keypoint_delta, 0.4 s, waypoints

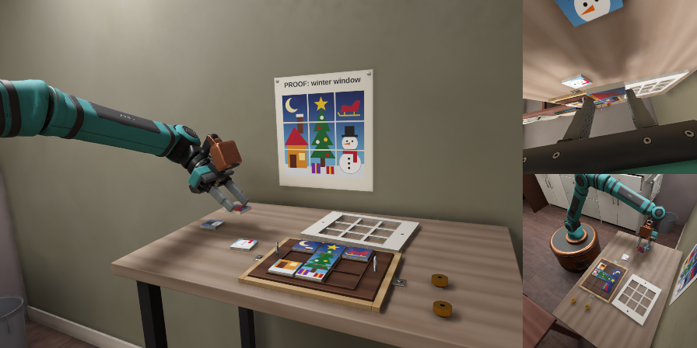R -76 250 887, 64 64 -42, 55 0 83, 47. Camera 326, -1 20 98, 100 6 0

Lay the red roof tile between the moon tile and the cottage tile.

R588482350512500511500500505
